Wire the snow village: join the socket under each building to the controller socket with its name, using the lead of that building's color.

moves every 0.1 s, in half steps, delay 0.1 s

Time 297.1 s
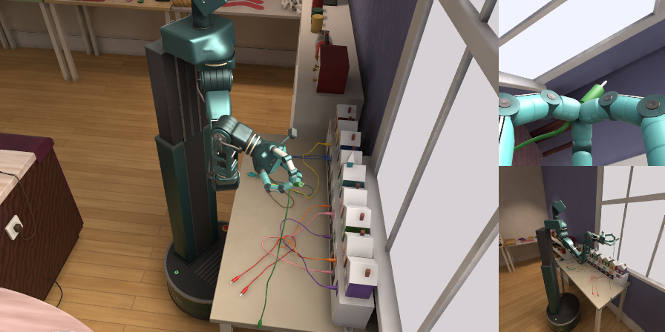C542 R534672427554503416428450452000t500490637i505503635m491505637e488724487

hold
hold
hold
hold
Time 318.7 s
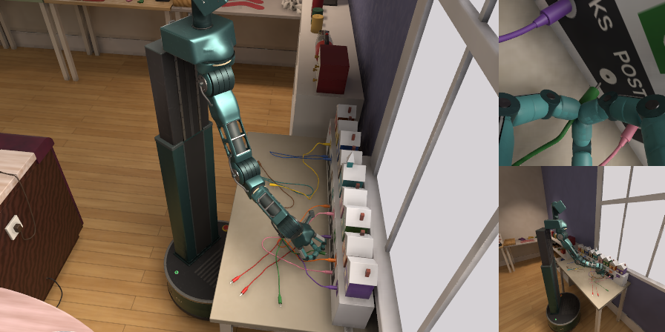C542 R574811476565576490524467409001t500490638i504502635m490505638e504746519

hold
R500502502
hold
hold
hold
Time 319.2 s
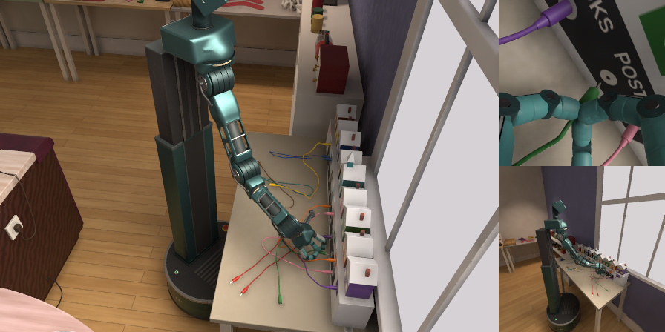C542 R575811477565576490524467409001t500490638i504502635m490505638e504746519

R501500498498500492500
R503500497498498484500
R504500499497498480500
R504500499497496480500
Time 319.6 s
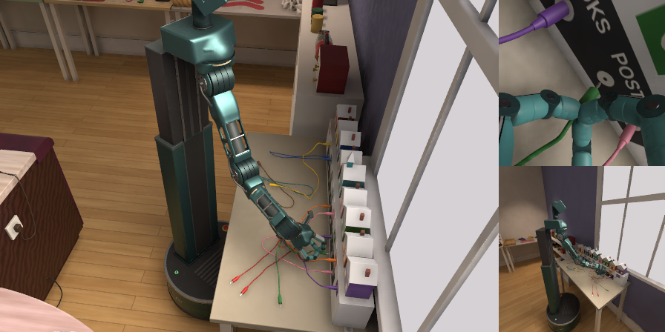C542 R575811476570571490522465409001t500490638i504502635m490505638e503747519

R505502497
R507504496
R509504496
R508504498
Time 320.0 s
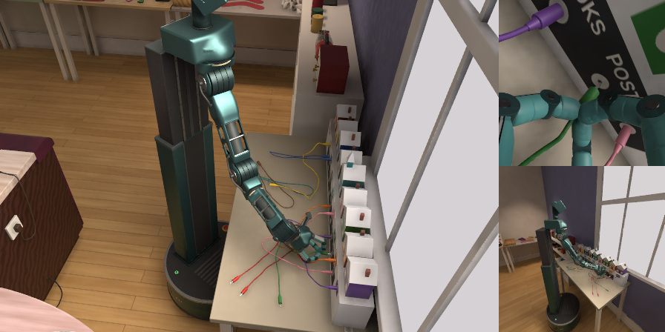C542 R577811476575566490521462410001t500490638i504502635m490505638e502747519

R508500498
R508498500
R510498500i492495494
R512498497t500510492i491495493m513493489
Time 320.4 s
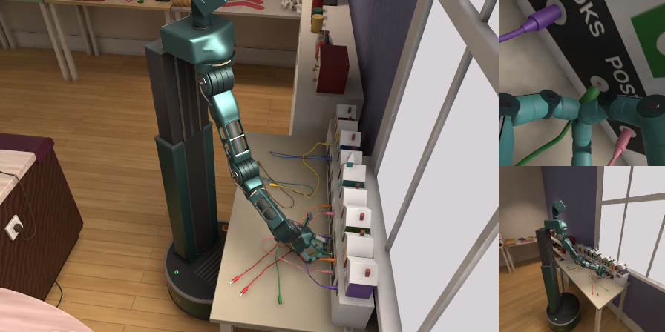C542 R578811476575566490521462410001t500490638i504502635m490506638e503746518

R510498498500500498500t500511492i490494492m514492488
Ri489494491
hold
Rt500512491
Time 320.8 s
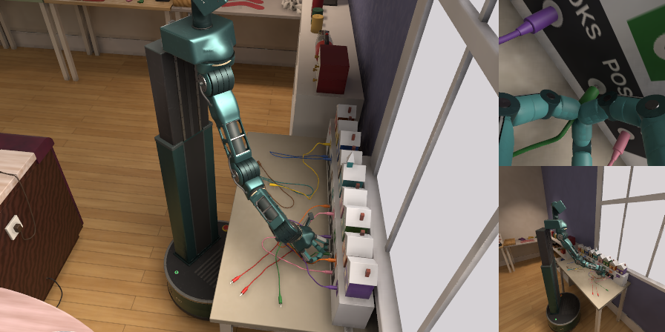C542 R579811476575565490521462410001t500490637i504502635m490506638e504746517

hold
hold
hold
R508500498t500513490i487493489m517490485
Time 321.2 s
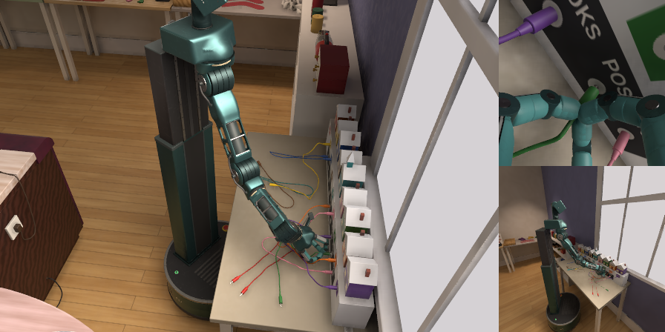C542 R579811476575565490521462410001t500490637i504502635m490506638e504746517

R512500499500498498500t500515488i485491486m519489482
R516498498t500516488
R520498497
R526494496
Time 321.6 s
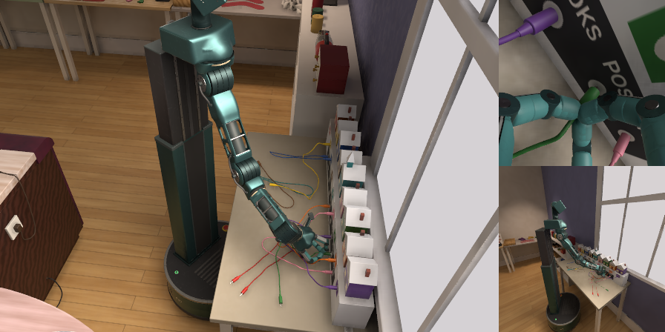C542 R579811476575565490521462410001t500490637i504502634m490506638e505745517

R533492494
R537490493
R537490493499498496500
R537490493
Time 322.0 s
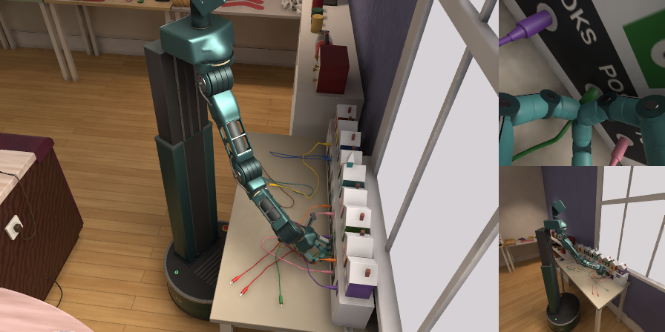C542 R581811475575566491522463409001t500489637i504502634m490506638e507743515

R535492493
R517496496
R501498498
R500500498
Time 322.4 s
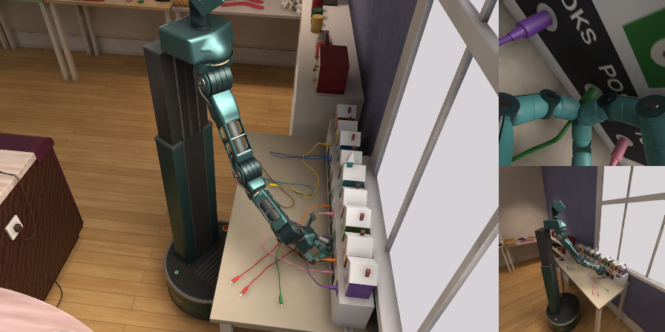C542 R581811475576565491521463410001t500489637i504502634m490506638e507743515

R500500500
hold
hold
R501500498
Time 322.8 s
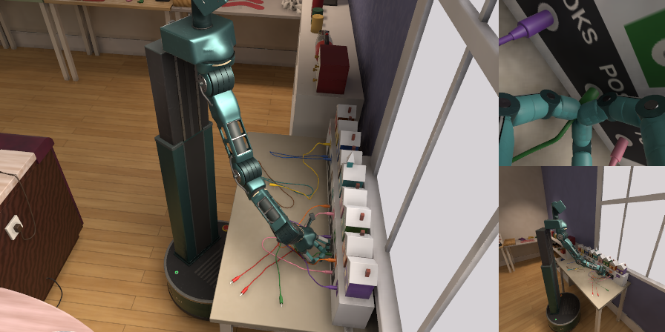C542 R580811475576564491522462410001t500490638i504502634m490506638e506744516

hold
hold
hold
hold
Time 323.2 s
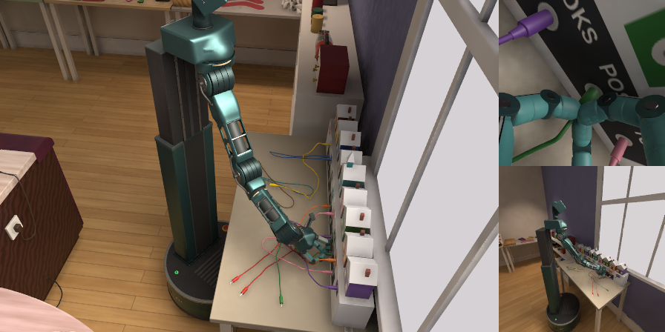C542 R580811475576564491522462410001t500490638i504502634m490506638e506744515

R500500500
hold
hold
Rt500512491i489494492m515491487
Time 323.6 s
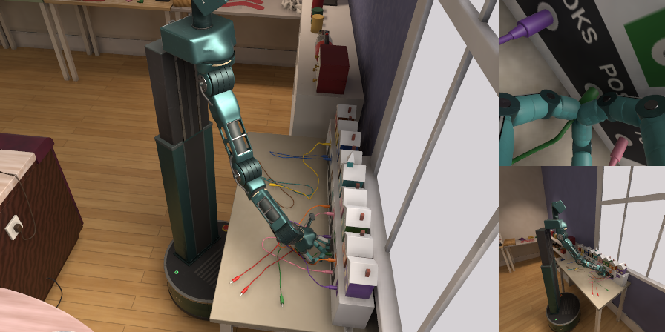C542 R580811475576564491521462410001t500490638i504502634m490506638e505744516

Rt500510492i492495493m513492488
Rt500502495i501500498m505497493
R498500500t500494499i510506502m496502498
R498498500t500492500i512507503m493504499
R494492501t500491501i511506503m492504500
R494486501t500496500m493504501
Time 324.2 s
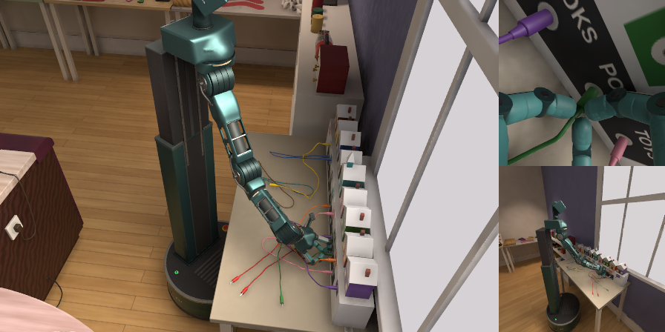C542 R580811475576564491521462410014t500483637i513507636m487508636e505744516

R488478501
R482470502498502500500m499500500
R478464503489506497500m501499500
R479460505480514493500m502499500
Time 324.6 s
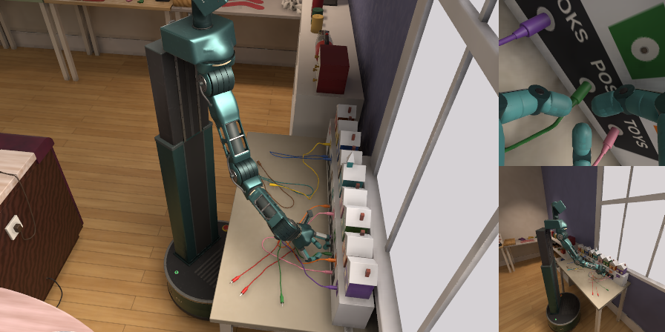C542 R577805475576564488520459411022t500481636i516509637m482510636e501749521

R467448506475526490500
R454436507474538488500
R434438500483554490500
R415450488494566493500
